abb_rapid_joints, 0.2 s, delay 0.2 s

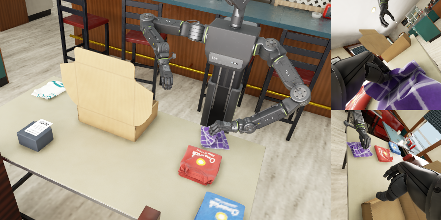R joints 107 91 -118 138 79 -46 4, 370 -245 222, 0 0 -100, 71 71 0, 44, tips 13 11 104, 18 68 106, 3 68 105, -11 68 102, -23 70 92. L joints 59 49 -112 99 51 23 4, 418 57 49, 22 -57 -79, -29 74 -61, 0, tips 13 -31 105, 18 -43 106, 6 -43 106, -11 -40 103, -24 -41 92. Torso joints 787. Base. Camera 1671 240 1031, -77 -28 -58, -40 91 9
T_ROB_R: MoveAbsJ [106.8,90.9,-117.9,138.3,78.8,-45.7,4.3], vmax, fine, tool0;
T_ROB_R: g_MoveTo 44.0;
T_ROB_R: Set_thumb [12.5,10.9,104.5];
T_ROB_R: Set_index [17.6,67.5,105.5];
T_ROB_R: Set_middle [3.4,67.5,105.2];
T_ROB_R: Set_ring [-10.7,68.4,102.2];
T_ROB_R: Set_little [-23.5,69.7,91.8];
T_ROB_L: MoveAbsJ [58.9,49.0,-112.3,99.3,50.7,23.5,3.9], vmax, fine, tool0;
T_ROB_L: g_MoveTo 0.0;
T_ROB_L: Set_thumb [12.7,-30.8,105.2];
T_ROB_L: Set_index [18.2,-42.5,105.7];
T_ROB_L: Set_middle [6.3,-43.4,105.9];
T_ROB_L: Set_ring [-11.4,-40.3,102.8];
T_ROB_L: Set_little [-23.9,-40.7,92.3];
Set_torso [787.4];
Set_base [0.0,0.0,0.0];

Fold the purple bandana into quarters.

T_ROB_R: Set_thumb [12.6,10.3,104.8];
T_ROB_R: Set_little [-23.4,69.8,91.8];
T_ROB_L: MoveAbsJ [59.1,48.5,-111.1,100.1,51.6,21.7,3.4], vmax, fine, tool0;
T_ROB_L: g_MoveTo 57.3;
T_ROB_L: Set_thumb [12.6,-3.3,104.3];
T_ROB_L: Set_index [17.2,-75.2,104.5];
T_ROB_L: Set_middle [3.2,-73.1,105.2];
T_ROB_L: Set_ring [-10.8,-70.3,102.6];
T_ROB_L: Set_little [-23.9,-75.2,91.9];
Set_base [-0.1,0.0,0.0];
